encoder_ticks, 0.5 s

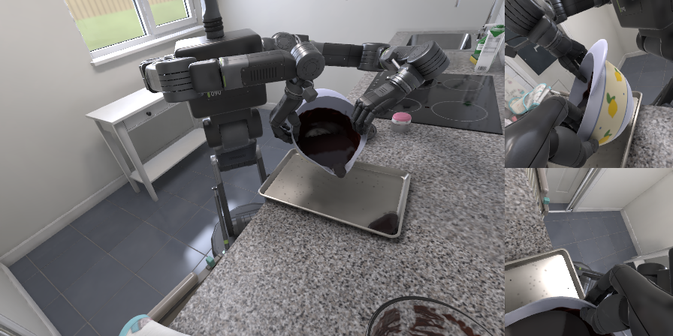R joints 101 -14 -92 72 -69 106 8, 343 147 148, -5 33 -94, -23 -92 -31, 0, tips 14 41 124, 17 53 125, 3 54 125, -13 51 122, -28 51 109. L joints 49 74 -37 94 127 -92 -65, 361 350 149, -12 -19 -97, -5 98 -18, 0, tips 16 -40 123, 23 -52 124, 5 -53 125, -12 -56 120, -27 -61 108. Torso joints 343. Camera 951 -54 543, -79 9 -61, 21 97 -13
3200,1884,1001,2868,1260,3257,2140,0,14,41,124,17,53,125,3,54,125,-13,51,122,-28,51,109,2604,2890,1626,3113,3494,996,1305,0,16,-40,123,23,-52,124,5,-53,125,-12,-56,120,-27,-61,108,343

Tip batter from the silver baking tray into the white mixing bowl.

3201,1886,1003,2871,1261,3257,2144,0,19,69,110,20,35,117,4,49,123,-12,46,119,-28,50,109,2605,2891,1626,3114,3495,995,1309,0,20,-68,109,20,-38,118,5,-43,119,-11,-51,118,-27,-61,108,343
